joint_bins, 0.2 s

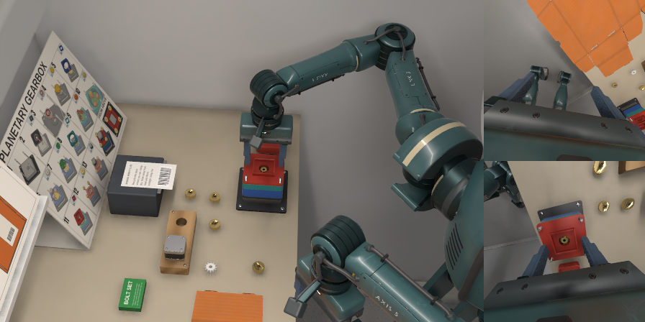R joints 80 122 -81 119 -85 88 -56, 206 -537 104, 0 0 -100, 81 -59 0, 64. L joints 113 1 -88 79 112 -96 79, 410 -73 246, 0 0 -100, 0 -100 0, 110. Torso joints 319. Base. Camera 877 372 1268, -39 -58 -72, -84 54 2

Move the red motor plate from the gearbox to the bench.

126 128 122 129 124 122 128 149 128 128 128 128 128 128 128 255 128 128 128 128
